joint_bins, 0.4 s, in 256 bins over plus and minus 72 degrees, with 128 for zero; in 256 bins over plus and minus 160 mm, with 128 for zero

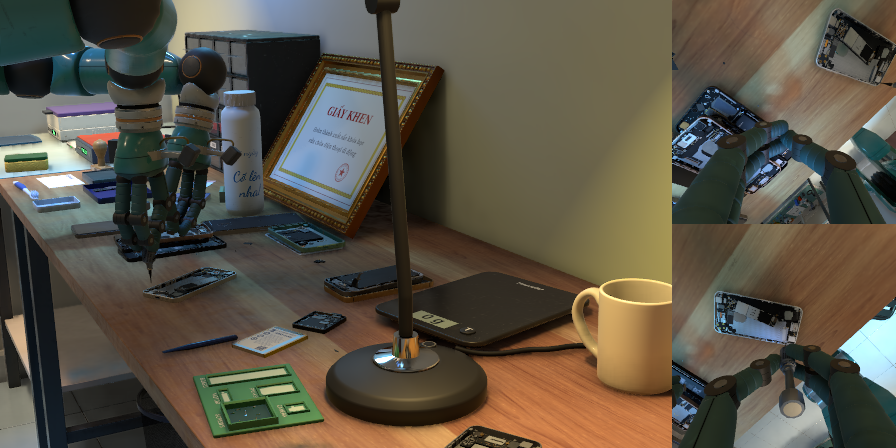R joints 119 54 -92 108 96 -74 -146, 471 -80 75, 0 0 -100, -71 -70 0, 4, tips 0 -11 145, 12 10 146, -12 11 146. L joints 100 38 -64 66 -84 96 -89, 552 70 52, -28 -13 -95, -70 -65 30, 0, tips 0 5 145, 12 -3 147, -12 -5 146. Torso joints 384. Base. Camera 172 -1256 391, 43 87 -25, 90 -45 -2

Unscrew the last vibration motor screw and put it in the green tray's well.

131 129 125 128 130 130 204 0 128 128 128 128 128 128 128 128 128 128 128 128 128 128 128 128 0 128 128 128 128 128 128 128 128 128 127 128 128 128
